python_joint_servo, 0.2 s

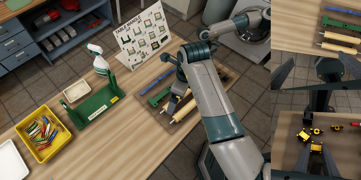R joints 96 46 -111 84 -54 91 -122, 544 -300 33, -51 24 -83, 42 91 0, 29. L joints 128 25 -108 76 123 -98 48, 640 167 361, 0 0 -100, 0 -100 0, 128. Torso joints 662. Base. Camera 610 511 994, 27 -41 -87, -87 -49 -4
right.servo_j([1.682, 0.800, -1.944, 1.465, -0.949, 1.596, -2.137])
right.gripper.move(0.029)
left.servo_j([2.240, 0.440, -1.889, 1.328, 2.150, -1.710, 0.833])
left.gripper.move(0.128)
torso.move(0.662)
base.move(0.000, 0.000, 0.000)

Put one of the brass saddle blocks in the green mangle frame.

right.servo_j([1.709, 0.808, -1.935, 1.478, -0.938, 1.619, -2.120])
right.gripper.move(0.000)
left.servo_j([2.241, 0.441, -1.889, 1.330, 2.150, -1.710, 0.834])
